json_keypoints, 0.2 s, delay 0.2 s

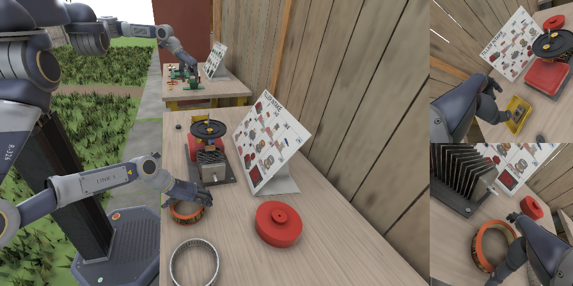R 381 -230 34, 0 0 -100, 100 1 0, 96, tips 15 -33 109, 21 127 110, 4 127 111, -13 128 107, -29 120 89. L 459 310 323, 0 0 -100, -91 41 0, 30, tips 15 -16 125, 15 -78 125, 7 -44 74, -10 -40 66, -21 -39 60. Base. Camera 380 -688 606, 18 81 -56, 98 -20 1
{"right": {"points": [381.2, -230.2, 154.3, 322.8, -230.5, 34.5, 438.8, -229.1, 34.2], "thumb": [14.7, -33.3, 109.3], "index": [20.8, 126.9, 109.9], "middle": [4.2, 127.2, 111.0], "ring": [-12.8, 127.8, 107.3], "little": [-29.1, 120.3, 89.0]}, "left": {"points": [458.7, 310.6, 442.7, 435.8, 320.8, 322.7, 481.6, 299.9, 322.8], "thumb": [14.8, -15.6, 124.7], "index": [15.0, -78.2, 125.4], "middle": [6.5, -43.7, 73.9], "ring": [-10.2, -40.2, 66.3], "little": [-21.0, -38.7, 59.5]}, "base": [0.0, 0.0, 0.000]}

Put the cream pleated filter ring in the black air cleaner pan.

{"right": {"points": [381.1, -230.7, 150.3, 322.9, -230.9, 30.4, 438.9, -229.6, 30.2], "thumb": [15.1, -23.1, 117.0], "index": [20.7, 111.2, 121.0], "middle": [4.2, 112.0, 122.1], "ring": [-12.8, 111.7, 118.9], "little": [-27.9, 108.3, 99.0]}, "left": {"points": [458.5, 310.6, 442.7, 435.8, 320.8, 322.7, 481.4, 300.0, 322.8], "thumb": [14.8, -15.6, 124.8], "index": [15.0, -77.7, 125.6], "middle": [6.6, -43.9, 73.6], "ring": [-10.3, -40.3, 66.2], "little": [-20.9, -39.2, 59.3]}, "base": [0.0, -0.1, 0.000]}
